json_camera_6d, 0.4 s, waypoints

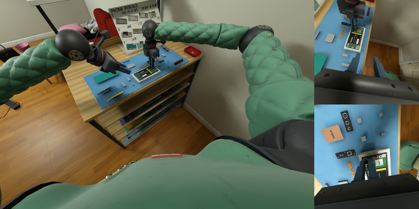R -38 -285 735, 0 55 84, 63 65 -43, 11. L -153 -172 509, 52 6 85, 62 66 -43, 38. Base. Camera 504, 0 -55 -83
{"right": {"position": [-0.038, -0.285, 0.735], "rotation": [0.780, -0.523, 0.344, 0.626, 0.652, -0.429], "gripper": 0.011}, "left": {"position": [-0.153, -0.172, 0.509], "rotation": [0.583, -0.753, -0.305, 0.620, 0.655, -0.431], "gripper": 0.038}, "base": [0.000, 0.000, 0.000]}

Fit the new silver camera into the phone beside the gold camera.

{"right": {"position": [-0.038, -0.281, 0.740], "rotation": [0.788, -0.515, 0.337, 0.615, 0.660, -0.432], "gripper": 0.009}, "left": {"position": [-0.153, -0.172, 0.509], "rotation": [0.584, -0.751, -0.307, 0.620, 0.657, -0.429], "gripper": 0.038}, "base": [0.000, 0.000, -0.001]}
